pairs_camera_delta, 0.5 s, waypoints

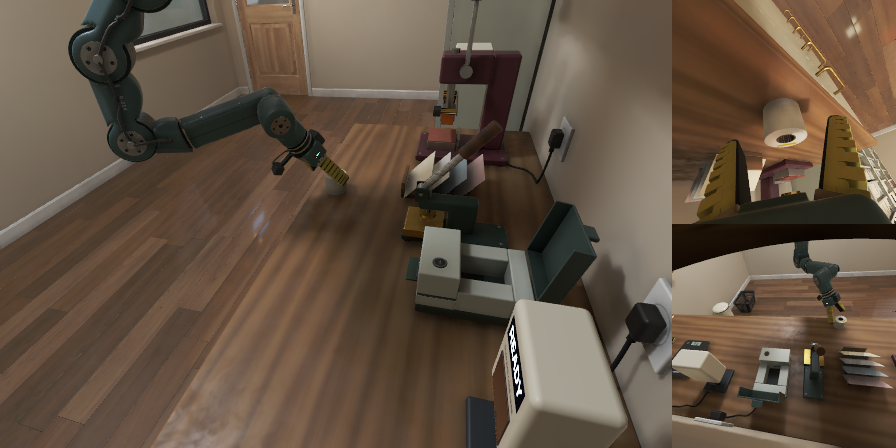R -16 -133 951, 48 41 77, -66 -42 63, 92. Base. Camera 514, -6 -80 -59

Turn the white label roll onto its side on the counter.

position x=+21 y=+20 z=+34 rotation rx=+0.0 ry=+0.1 rz=+0.0 | base forward=+0 left=+0 turn_left=+0.0
